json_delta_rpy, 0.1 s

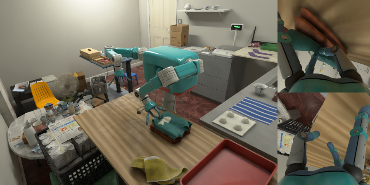R 334 -241 146, 0 -1 -100, 26 97 -1, 30, tips 0 -22 124, 90 0 114, 0 21 123, -96 0 109. L 361 237 48, -8 71 -70, 7 -70 -71, 0, tips 0 -7 114, 98 0 107, 0 -18 123, -98 0 106. Base. Camera 1027 943 760, -53 -71 -46, -78 62 -7

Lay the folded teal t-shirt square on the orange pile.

{"left": {"position": {"x": -1.0, "y": 3.4, "z": 0.2}, "middle": {"middle_x": 0.0, "middle_y": -1.1, "middle_z": 0.4}}}
